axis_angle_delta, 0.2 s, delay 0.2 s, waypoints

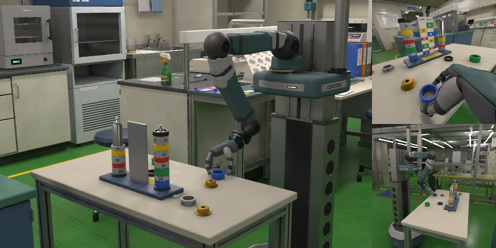R 427 -18 23, 56 44 -70, 62 -79 0, 35, tips 15 11 125, 15 78 125, 6 43 74. Base. Camera 1730 1159 593, -68 -70 -22, -72 70 -1

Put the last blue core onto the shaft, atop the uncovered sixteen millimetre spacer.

position: 0.3 0.1 -0.3; rotation: -0.61 0.37 -0.70 0.1; gripper: 2.8; thumb: 0.0 0.3 0.0; index: 0.0 -0.4 0.0; middle: 0.0 0.0 -0.1
base: 0.0 0.0 0.0
